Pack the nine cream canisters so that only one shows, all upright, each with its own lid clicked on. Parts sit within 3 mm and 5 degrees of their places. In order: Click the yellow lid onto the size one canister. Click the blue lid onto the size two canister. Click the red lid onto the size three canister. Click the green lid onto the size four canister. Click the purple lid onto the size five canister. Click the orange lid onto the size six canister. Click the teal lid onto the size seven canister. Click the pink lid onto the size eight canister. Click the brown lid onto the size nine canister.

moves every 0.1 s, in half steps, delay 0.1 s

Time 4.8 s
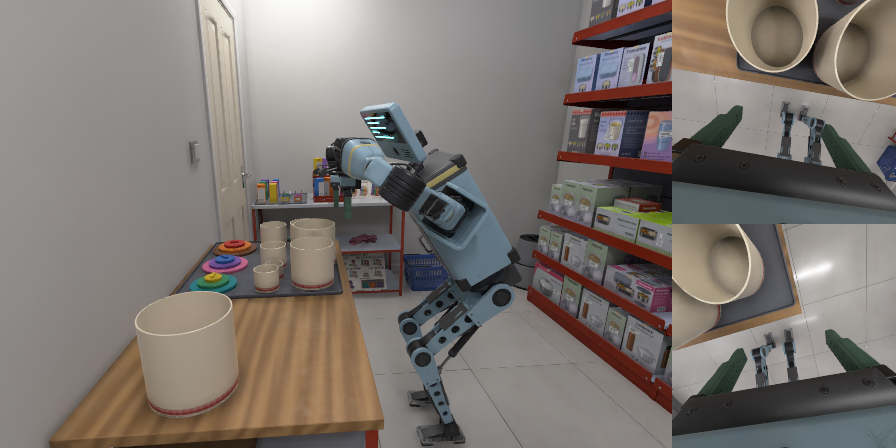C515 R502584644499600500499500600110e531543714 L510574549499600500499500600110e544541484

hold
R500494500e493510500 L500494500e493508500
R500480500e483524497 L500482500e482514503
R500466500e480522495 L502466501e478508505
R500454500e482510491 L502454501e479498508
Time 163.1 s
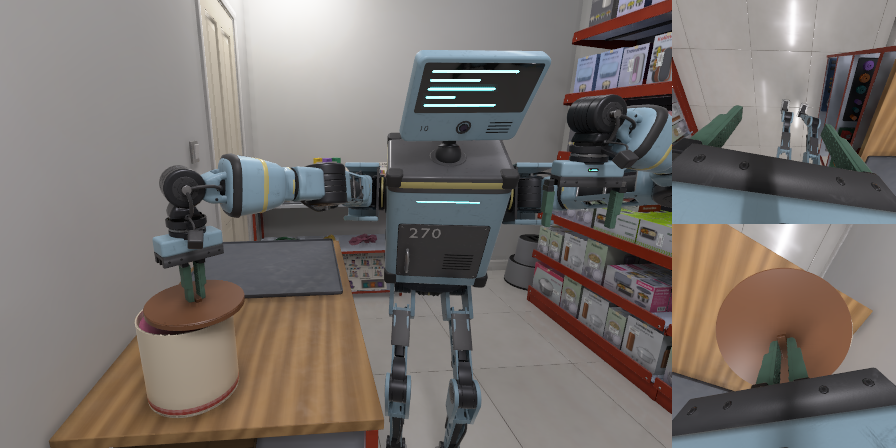C515 R432581411500600501427500431011e493535456 L625553429500600499401500514110e690533447

R487506499
R498506499
R500506500
R500508500
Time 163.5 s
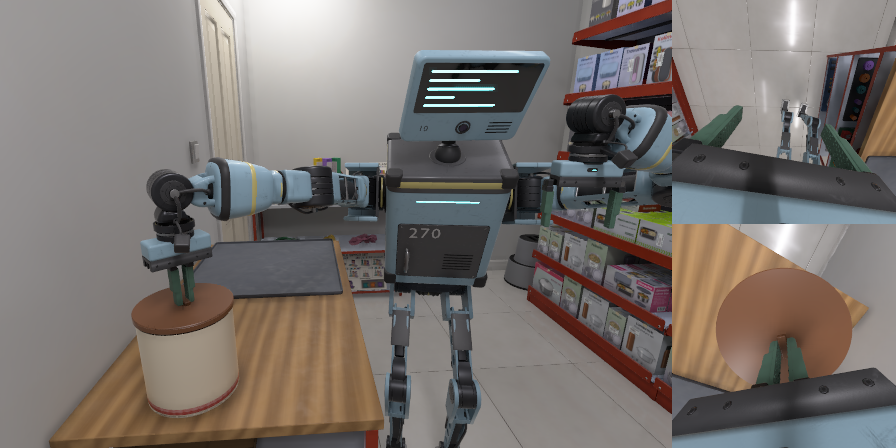C515 R428583410500600500427500431011e488536458 L625553429500600499401500514110e690533447

R500508500
R500506500
hold
hold
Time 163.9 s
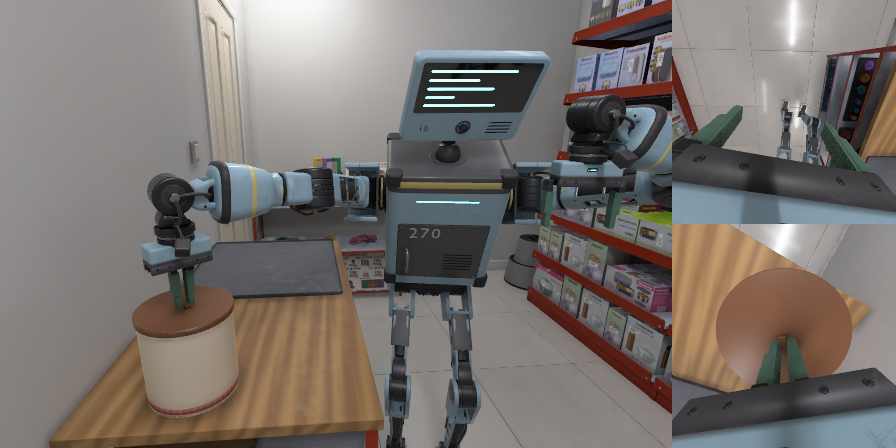C515 R427584410500600500427500431011e488537457 L625553429500600499401500514110e690533447

R500500500
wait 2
R500512500
R500522500
R502524501
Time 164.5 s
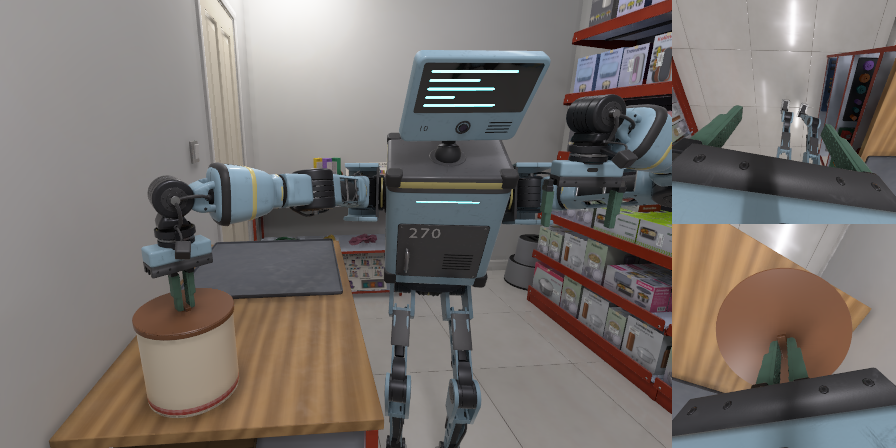C515 R427585410500600500427500431011e488537457 L625553429500600499401500514110e690533447

R500530500
R500530500
hold
hold
R500514500
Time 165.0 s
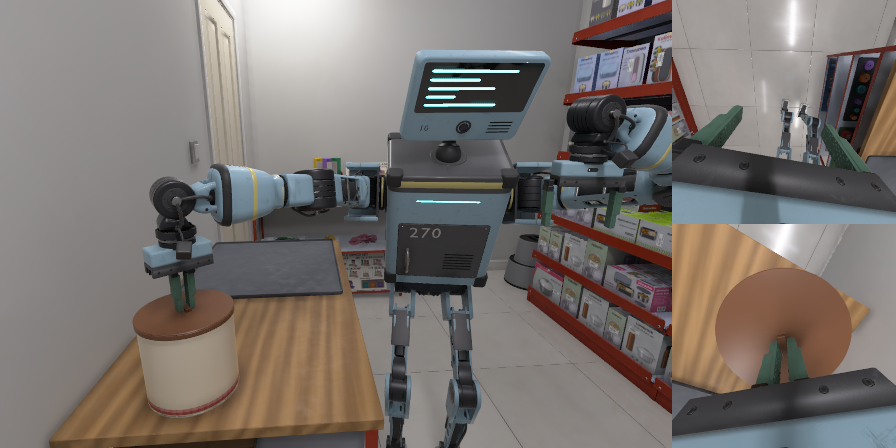C515 R427586410500600499427499431011e488538457 L625553429500600499401500514110e690533447

R500500500
R500496500
hold
hold
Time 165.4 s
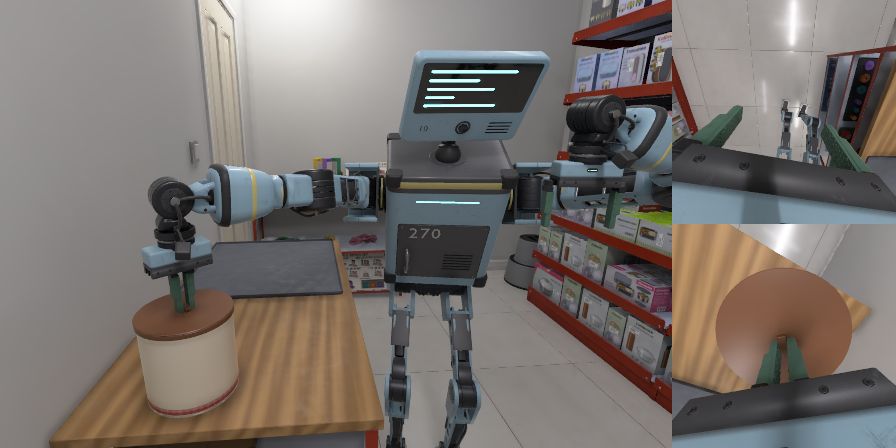C515 R427586410500600500428500431011e488538457 L625553429500600499401500514110e690534447

hold
R500500500500500500500
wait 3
R500500500500500500516
hold
hold
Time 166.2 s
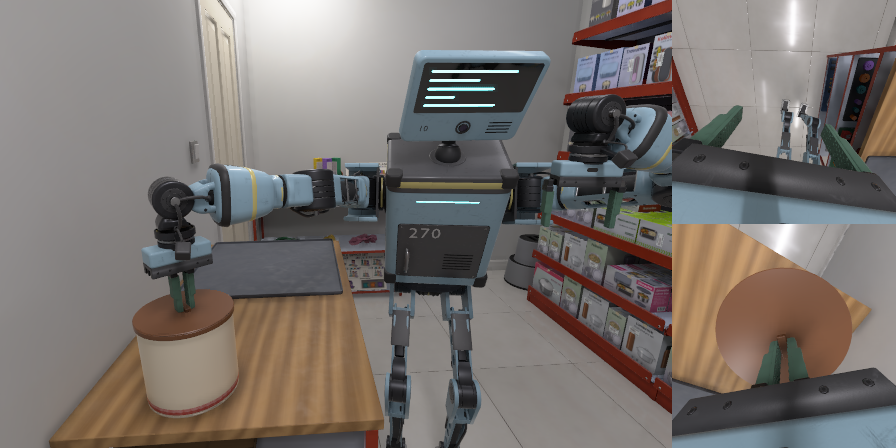C515 R427586410500600500428500431018e488538457 L625553429500600499401500514110e690533447

hold
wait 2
R502476501500500500540
R506452506500500500540
R520436524500500500540
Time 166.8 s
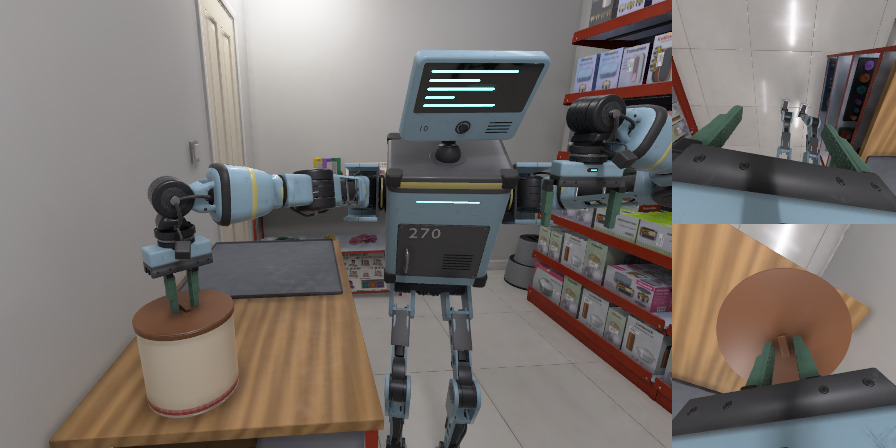C515 R427584410500600500428500431034e488537457 L625553429500600499401500514110e690533447

R535436545502500501529
R548440563
R556452573
R555462571501500498500
